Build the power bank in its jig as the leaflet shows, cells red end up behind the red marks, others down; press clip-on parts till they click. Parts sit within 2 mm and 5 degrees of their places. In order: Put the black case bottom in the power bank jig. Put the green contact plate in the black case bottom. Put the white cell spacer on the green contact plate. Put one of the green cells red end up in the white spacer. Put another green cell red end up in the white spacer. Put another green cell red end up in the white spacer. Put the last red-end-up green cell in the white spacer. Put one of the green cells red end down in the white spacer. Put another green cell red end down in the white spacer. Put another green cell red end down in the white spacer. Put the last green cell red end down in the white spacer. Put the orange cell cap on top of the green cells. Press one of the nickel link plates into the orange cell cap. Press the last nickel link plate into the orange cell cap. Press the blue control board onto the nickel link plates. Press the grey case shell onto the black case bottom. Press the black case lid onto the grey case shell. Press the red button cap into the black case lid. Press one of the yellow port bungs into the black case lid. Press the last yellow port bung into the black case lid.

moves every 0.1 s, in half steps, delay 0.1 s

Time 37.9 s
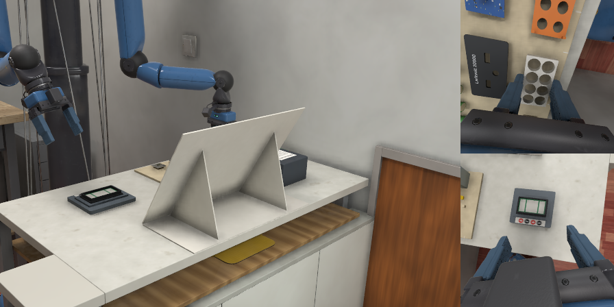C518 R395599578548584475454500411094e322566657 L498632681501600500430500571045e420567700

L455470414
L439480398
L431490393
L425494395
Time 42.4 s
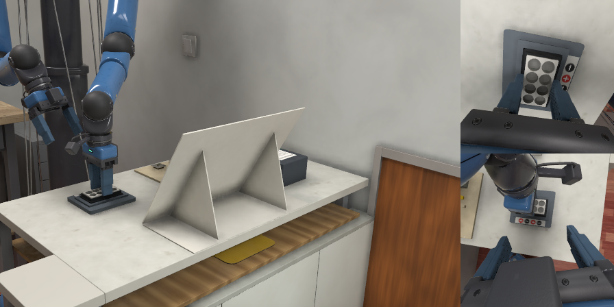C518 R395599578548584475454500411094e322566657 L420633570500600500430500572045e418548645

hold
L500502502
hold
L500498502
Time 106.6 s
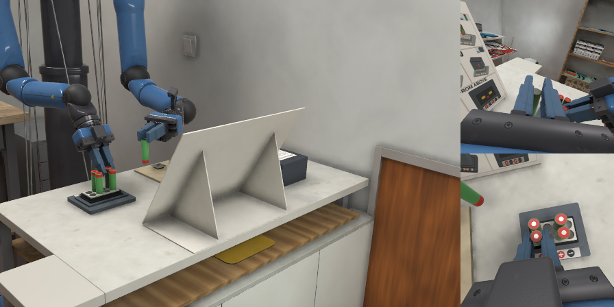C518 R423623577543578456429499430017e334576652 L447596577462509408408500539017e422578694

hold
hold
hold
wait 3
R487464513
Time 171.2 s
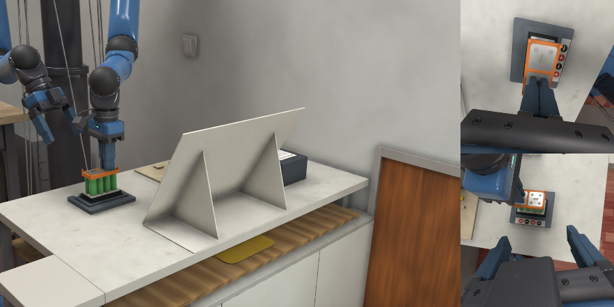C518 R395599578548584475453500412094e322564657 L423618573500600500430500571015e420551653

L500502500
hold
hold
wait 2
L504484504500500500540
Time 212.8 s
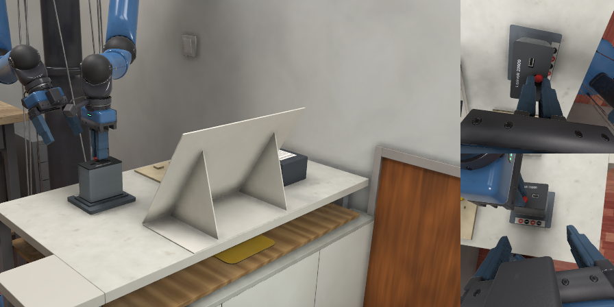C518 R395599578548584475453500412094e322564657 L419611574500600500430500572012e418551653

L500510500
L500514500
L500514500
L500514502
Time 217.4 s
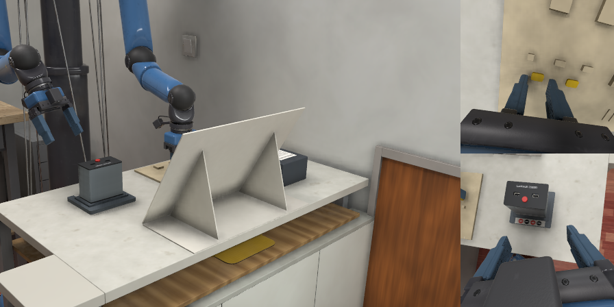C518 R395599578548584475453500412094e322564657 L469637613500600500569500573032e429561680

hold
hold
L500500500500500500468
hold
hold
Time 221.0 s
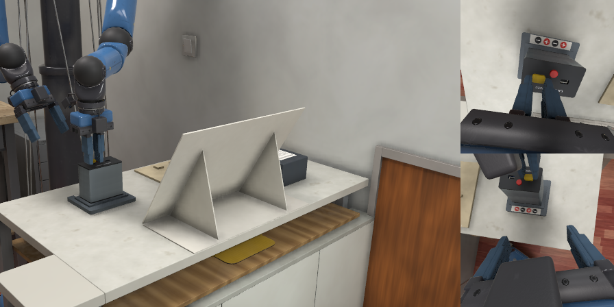C518 R385599581548584475454500411094e317564664 L417611564500600501572500570019e417543643

L502512498
L500508500500500500500
hold
hold
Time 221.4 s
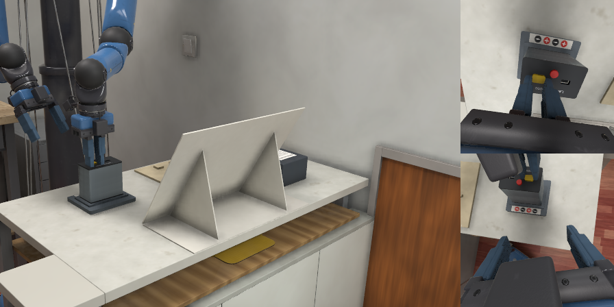C518 R385599581548584475454500411094e317564664 L418612564500600500572500570019e417543643

L500502500500500500515
L500502500500500500507
hold
hold
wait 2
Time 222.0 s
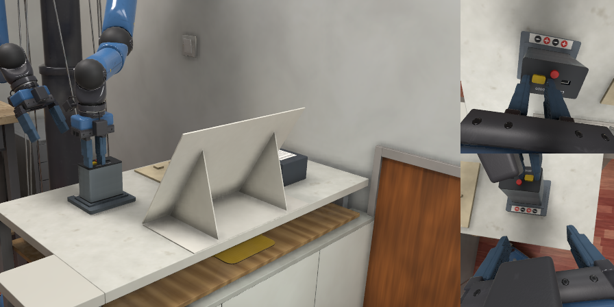C518 R385599581548584475454500411094e317564664 L417612564500600500572500569026e417543643

hold
hold
L504482502500500500506
L511466507
L542470528
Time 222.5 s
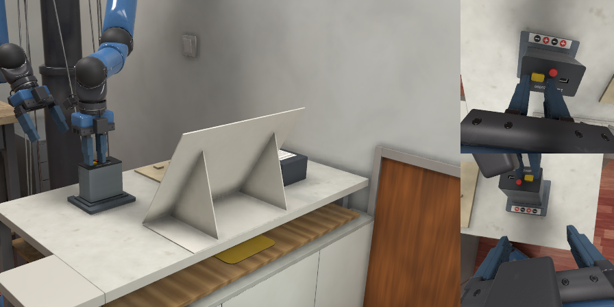C518 R385599581548584475454500411094e317564664 L419609564500600500572500569030e418544644

L576484553
L590500570
R502498502 L591512578
L587520584
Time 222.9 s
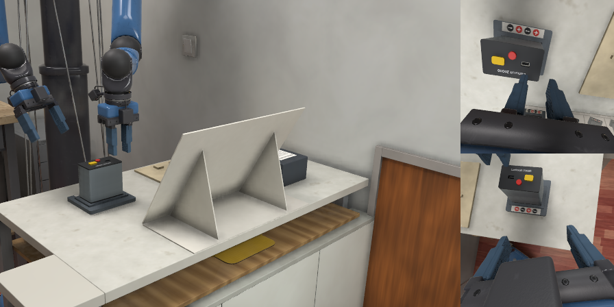C518 R385599581548584475454500411094e317564664 L439608581500600500572500569032e424553657

L583526584
L581532583
L579536583
L579538583
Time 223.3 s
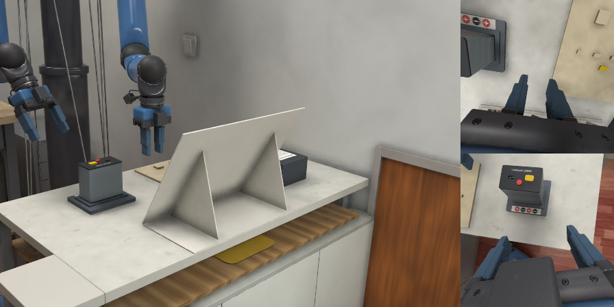C518 R385599581548584475454500411094e317564664 L455615597500600500572500569032e428559672

L581538581
L579532581500498500500
L575528577
L562528566
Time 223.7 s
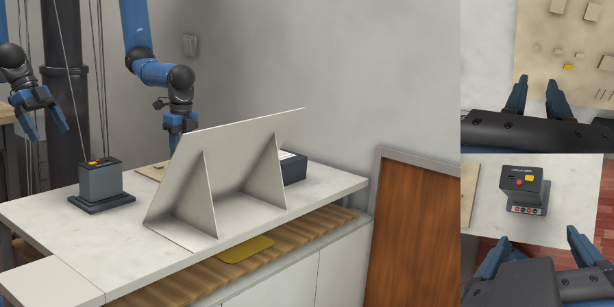C518 R385599581548584475454500411094e317564664 L473622615499600500571501570032e430562682

L548530552
L529526533
L513522515
L504512504
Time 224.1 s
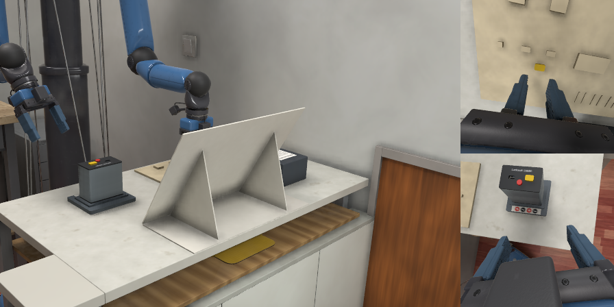C518 R385599581548584475454500411094e317564664 L480628623500600500571500570032e430562685

L500504500
hold
hold
L498514504500498500500
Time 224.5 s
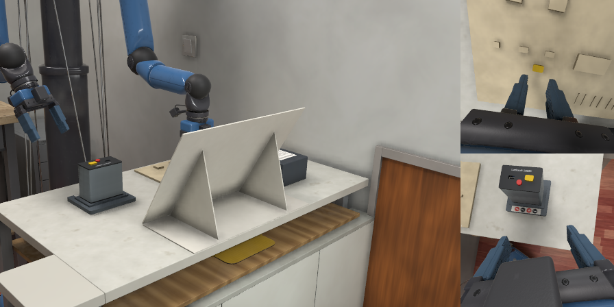C518 R385599581548584475454500411094e317564664 L480629623500600500571500570032e430562685

L495530506500496500500
L496536504500496500500
L498534502
L500520500
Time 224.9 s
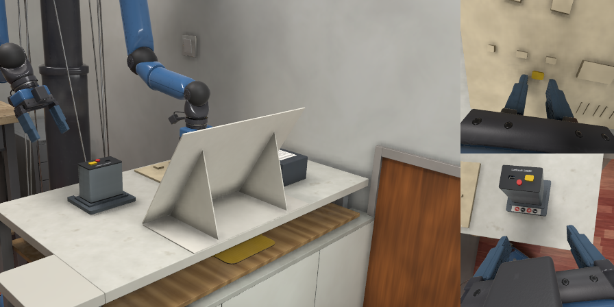C518 R385599581548584475454500411094e317564664 L479636624500600500570500572032e430562685

L500506500
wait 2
L500500500500500500468
L500500500
hold
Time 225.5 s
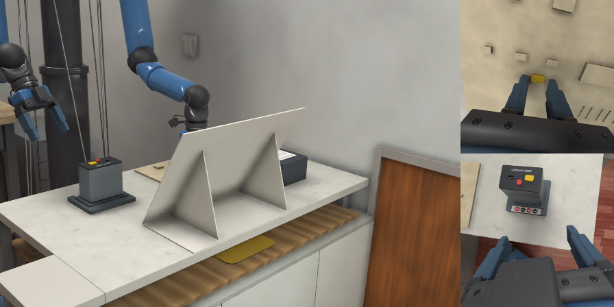C518 R385599581548584475454500411094e317564664 L479637624500600500570500572032e430562685

hold
hold
hold
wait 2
L498478498
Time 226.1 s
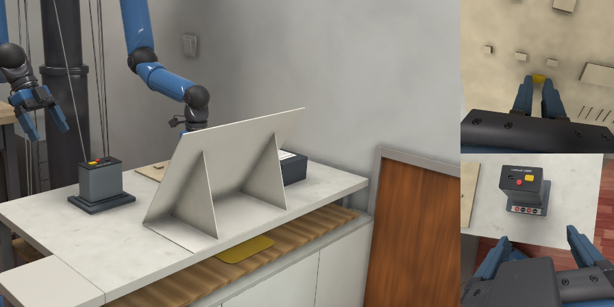C518 R385599581548584475454500411094e317564664 L479637624500600500570500572019e430562685

L491458491
L465452465500502500500
L439450436
L423452419
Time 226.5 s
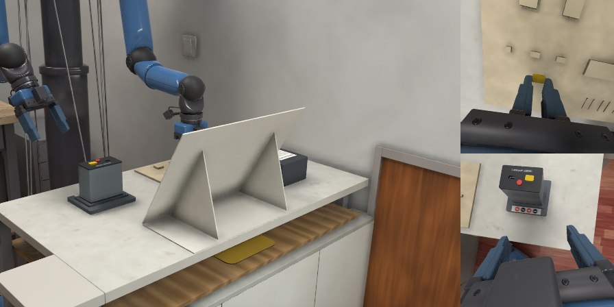C518 R385599582548584475454500411094e317564664 L472627616500600500570500571019e429562683

L415458416
L415456416500502502500
L417450418
L417448418
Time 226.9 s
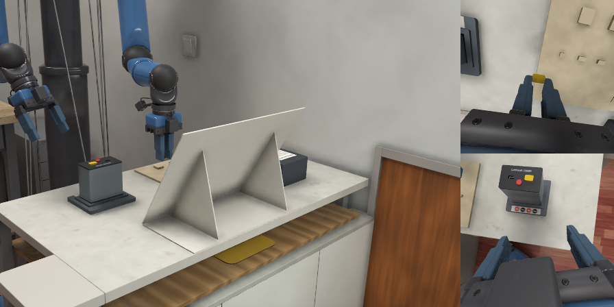C518 R385599581548584475454500411094e317564664 L453617597500600500571500570019e427559673

L417450416
L415456416
L415466420
L424482431
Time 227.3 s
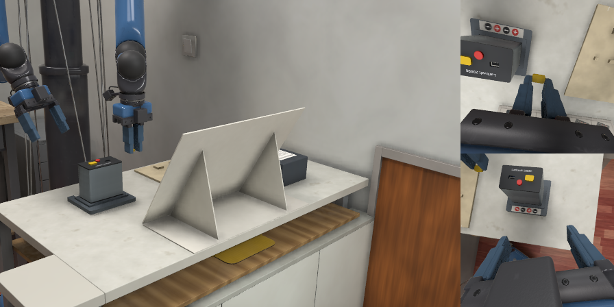C518 R385599581548584475454500411094e317564664 L434607579500600501571500571019e423553658

L436498448
L462512471
L485520489
L498516500498500500500
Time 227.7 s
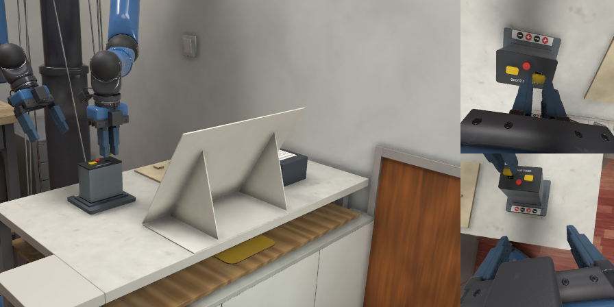C518 R385599581548584475454500411094e317564664 L425609571499600501571500571019e420549651

L500508502
hold
hold
L500500500
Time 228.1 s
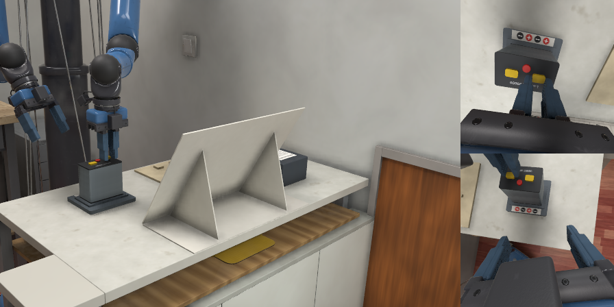C518 R385599581548584475454500411094e317564664 L425610571500600500571500570019e420550651

hold
hold
L502500500500502500500
L504502500
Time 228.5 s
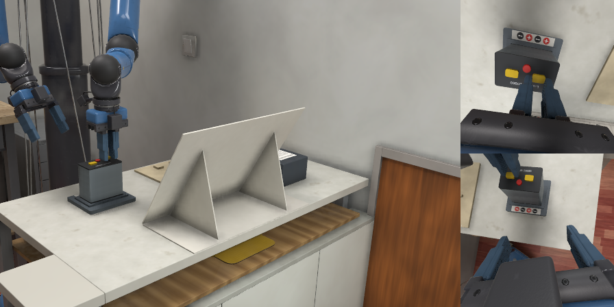C518 R385599581548584475454500411094e317564664 L425610571500600500571500570019e420550651

L502504500
L500506500
L500508500
L500508500
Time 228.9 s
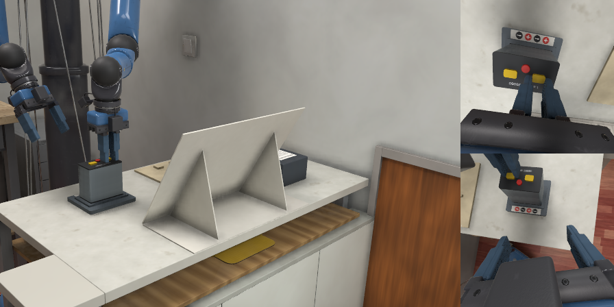C518 R385599581548584475454500411094e317564664 L425612571500600500572500570019e420549651

hold
hold
L500502500500500500514
L500502500500500500507
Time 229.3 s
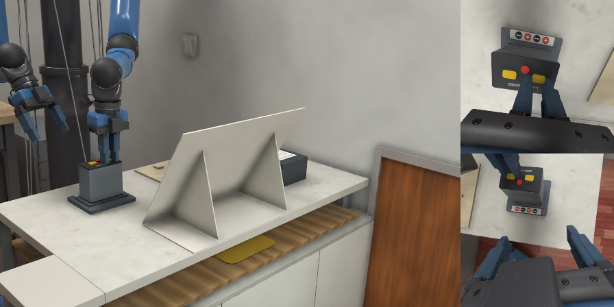C518 R385599581548584475454500411094e317564664 L425612571500600500572500570022e420549651

hold
hold
hold
hold
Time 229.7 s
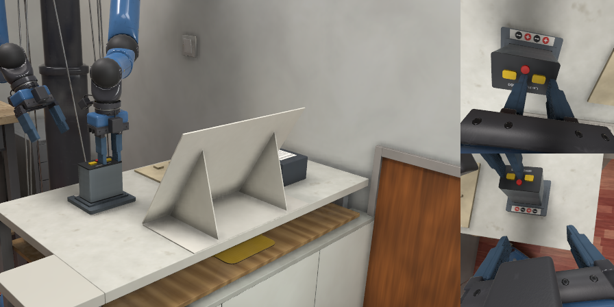C518 R385599581548584475454500411094e317564664 L425612571500600500572500570026e420549651

hold
L500494500
L500488500
L500490500
hold
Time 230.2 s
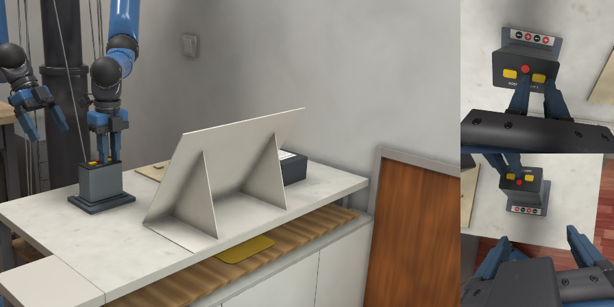C518 R385599581548584475454500411094e317564664 L425611571500600500572500570026e420550651

hold
L502482502500500500540
L507468509500500500540
L529468531500500500540
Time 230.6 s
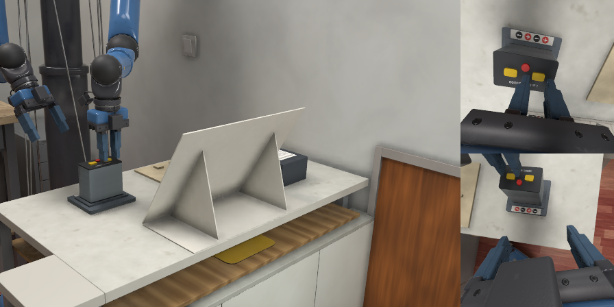C518 R385599581548584475454500411094e317564664 L426608572500600500572500570026e421550652

L552476551500500500540
L563484562500500502540
L563490564500500500540
L550494551502500500532
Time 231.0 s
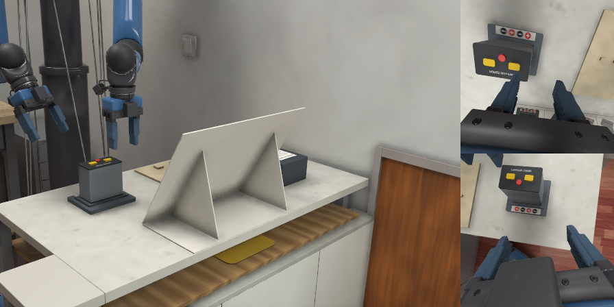C518 R385599581548584475454500411094e317564664 L437603583499600499572501570066e424556663

L531496531502500500500
L515498515
hold
hold
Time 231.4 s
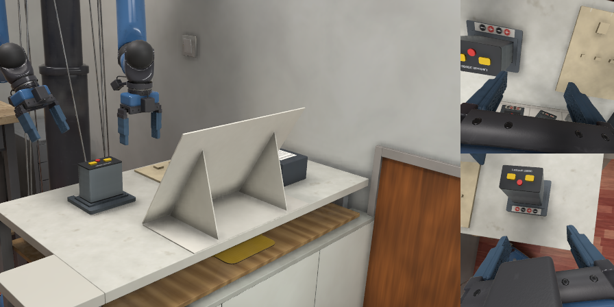C518 R385599581548584475454500411094e317564664 L443603589499600500572501570094e425557666

hold
hold
hold
hold
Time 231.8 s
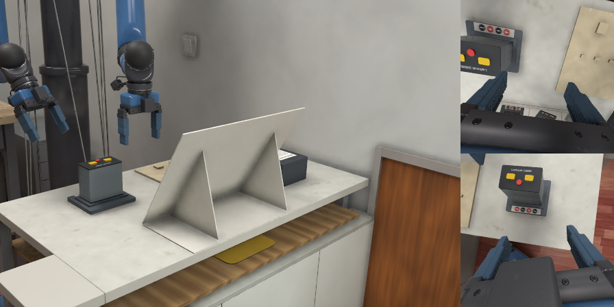C518 R385599581548584475454500411094e317564664 L443603589499600500572500570094e425557666

hold
hold
hold
hold
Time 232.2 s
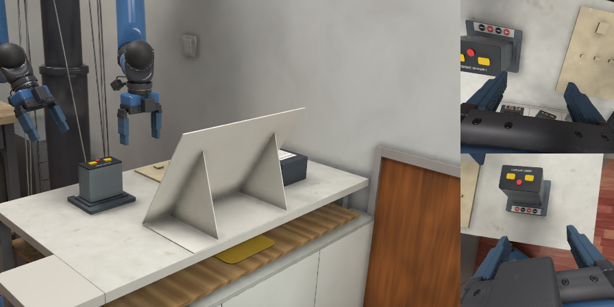C518 R385599581548584475454500411094e317564664 L443603589500600500572500570094e425557666

hold
hold
L500500500
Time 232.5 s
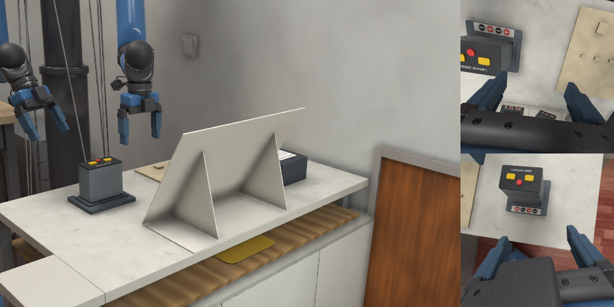C518 R385599581548584475454500411094e317564664 L443603589499600500572500570094e425557666

done
